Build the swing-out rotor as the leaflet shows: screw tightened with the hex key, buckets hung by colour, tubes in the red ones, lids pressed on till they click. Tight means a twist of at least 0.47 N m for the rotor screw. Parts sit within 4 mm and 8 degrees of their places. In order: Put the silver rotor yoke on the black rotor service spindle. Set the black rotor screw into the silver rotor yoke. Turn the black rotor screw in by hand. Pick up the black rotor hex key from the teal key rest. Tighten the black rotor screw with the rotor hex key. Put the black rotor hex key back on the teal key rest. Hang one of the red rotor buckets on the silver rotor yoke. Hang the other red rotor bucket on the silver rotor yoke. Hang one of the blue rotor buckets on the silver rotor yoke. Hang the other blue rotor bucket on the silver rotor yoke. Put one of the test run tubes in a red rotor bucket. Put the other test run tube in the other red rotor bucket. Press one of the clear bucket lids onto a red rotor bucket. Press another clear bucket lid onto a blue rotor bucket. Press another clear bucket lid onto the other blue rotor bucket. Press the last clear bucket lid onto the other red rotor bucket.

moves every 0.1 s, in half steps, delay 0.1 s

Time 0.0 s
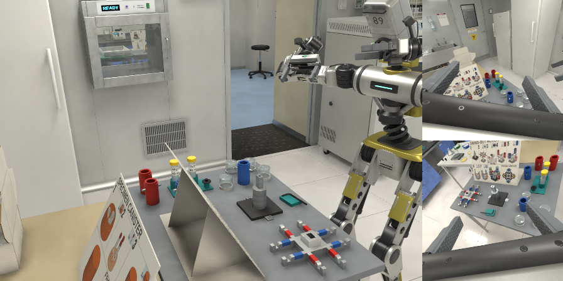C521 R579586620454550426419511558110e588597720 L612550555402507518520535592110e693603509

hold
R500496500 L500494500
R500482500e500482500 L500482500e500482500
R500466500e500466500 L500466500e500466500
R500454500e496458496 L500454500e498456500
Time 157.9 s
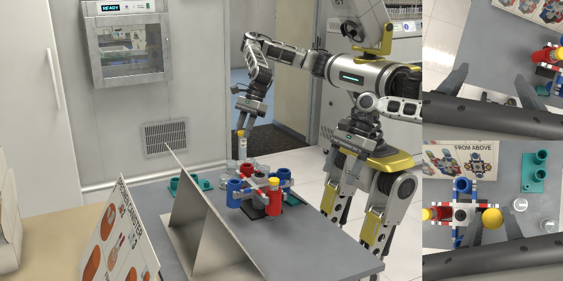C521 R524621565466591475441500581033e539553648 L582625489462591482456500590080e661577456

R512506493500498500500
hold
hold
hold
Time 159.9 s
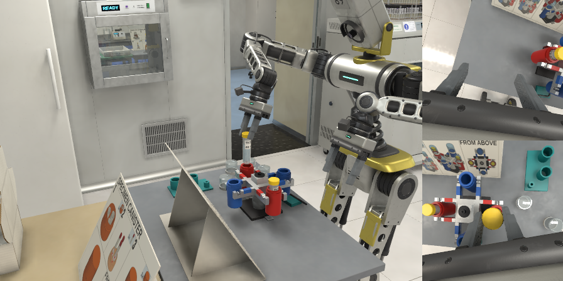C521 R525622564466591475440500580033e539554647 L582626489462591482456499590080e661577456

hold
hold
R502504500498500500500
R502510500
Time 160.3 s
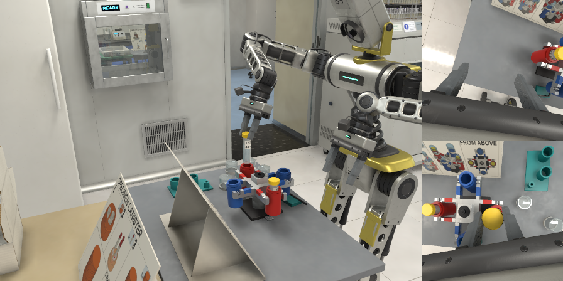C521 R525622563466590474440500580033e539554647 L582626489462591482456499590080e661577456

R502518500498500502500
R500526498
R500536500
R500546500
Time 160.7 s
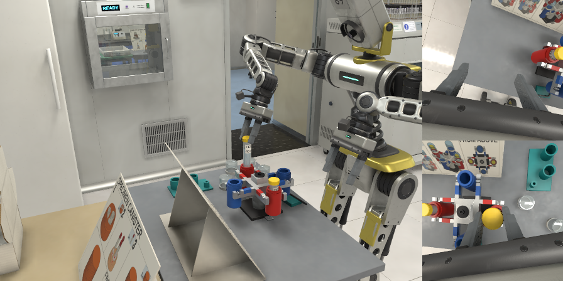C521 R525628563465590473440501580033e538557647 L582626489462591482456499590080e661577456

R500552500e493520488
R500554500
R500552500
R500542500
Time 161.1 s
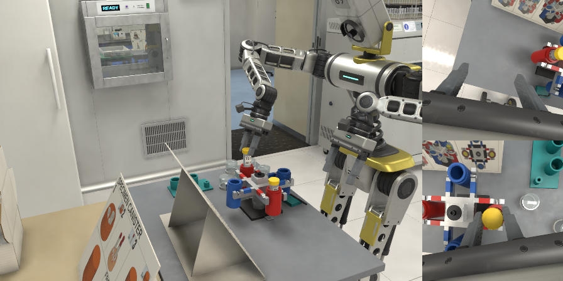C521 R525640563465590473440501580033e536563644 L582626489462591482456499590080e661576456

R500532500
R500520500
R500512500500500500515
hold
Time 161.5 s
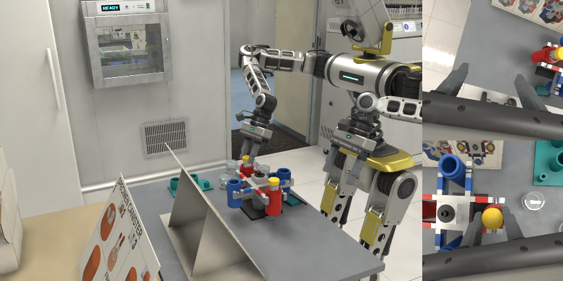C521 R525645563465590473440501580046e535566643 L582626489462591482456499590080e661576456

hold
R500500500
hold
hold
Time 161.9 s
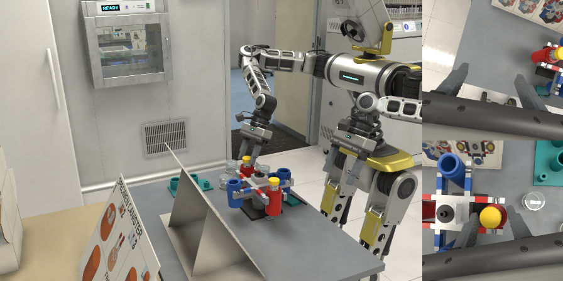C521 R525645563465590473440501580048e535566643 L582626489462591482456499590080e661576456

hold
hold
hold
hold
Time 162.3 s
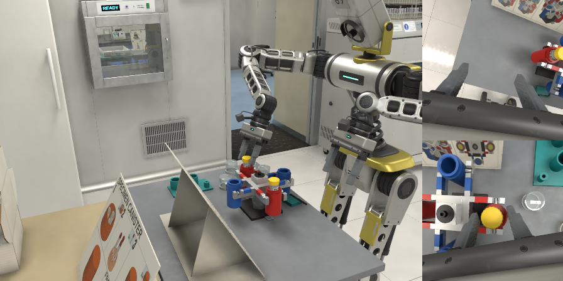C521 R525645563465590473440501580048e535566643 L582626489462591482456499590080e661576456

hold
hold
hold
hold
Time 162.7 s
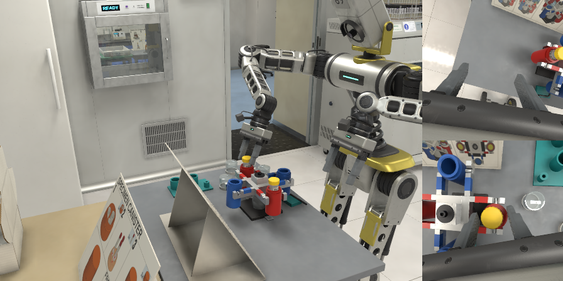C521 R525645563465590473440501580048e535566643 L582626489462591482456499590080e661576456

R500490500
R500480502
R502468510
R503460522500502498524e509474524
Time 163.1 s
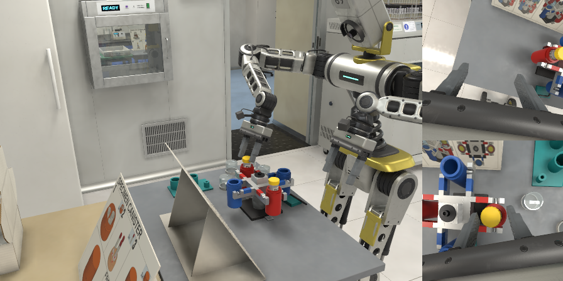C521 R525641564465590473440501580048e536564645 L582626489462591482456499590080e661576456

R506466546502506498500e514474545
R506480572502508498500e521486567
R509492593502510498500e528498587
R511500603502512496500e537504598
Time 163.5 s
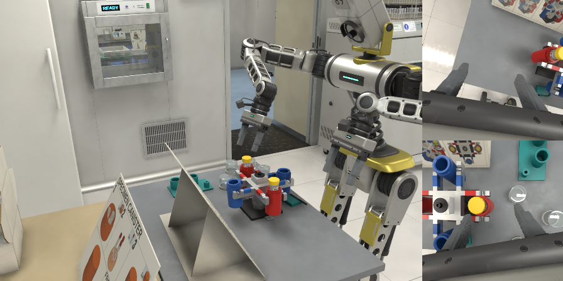C521 R527636579465591476445501583072e541560659 L582625489462591482456499590080e661577456

R511510603502512496500
R511520599502512496500
R510540591504512496500e548548580
R510558585504512496500e549558568
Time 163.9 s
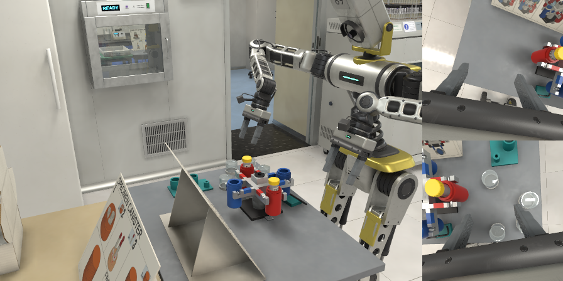C521 R530641601466592481453501588072e552567680 L582625489462591482456499590080e661577456

R508570578502512496500e549550558
R508574573502512498500e548540546 Le502502500
R507570562502510498500e538532532
R506562550502508498500
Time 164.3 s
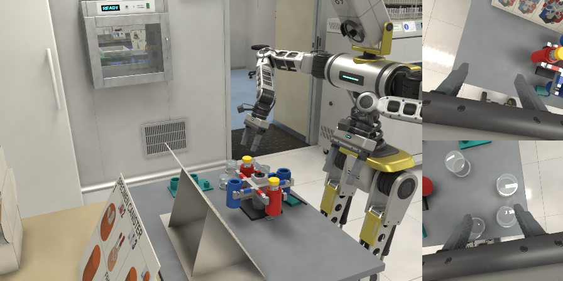C521 R532656617466593485460501592072e562577690 L582626489462591482456499590080e661577456

R502544532
R501524516500502498500
R500510504
hold
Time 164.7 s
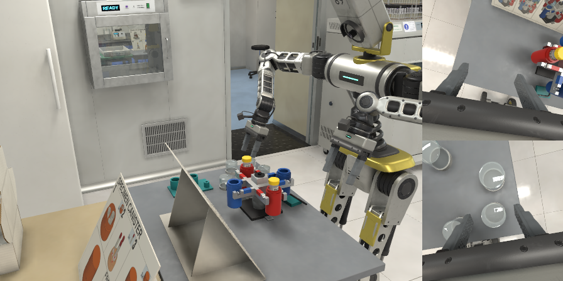C521 R532663621467593486462501593072e564578692 L582625489462591482456499590080e661577456

hold
R500500500
hold
hold
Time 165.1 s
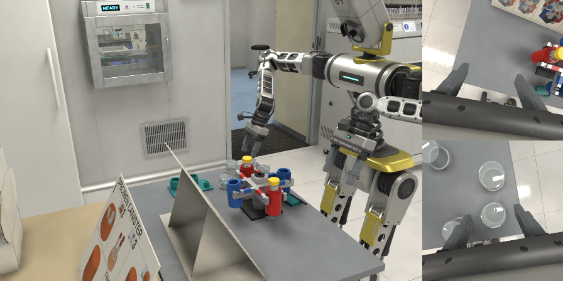C521 R532663621467593486462501593072e564578692 L582626489462591482456499590080e661577456

hold
hold
hold
hold
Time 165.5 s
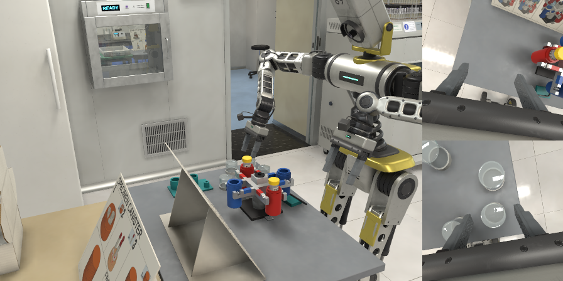C521 R532663621467593486462501593072e564578692 L582626489462591482456499590080e661577456

hold
R502508498
R502518498502502502500
R502532498
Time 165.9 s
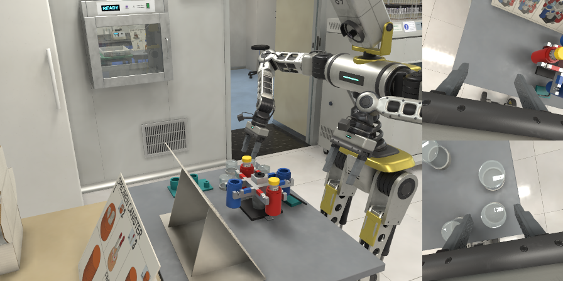C521 R533665621466593487463500593072e562579690 L582626489462591482456499590080e661577456

R502544498
R502546500
R500542500
R500528500
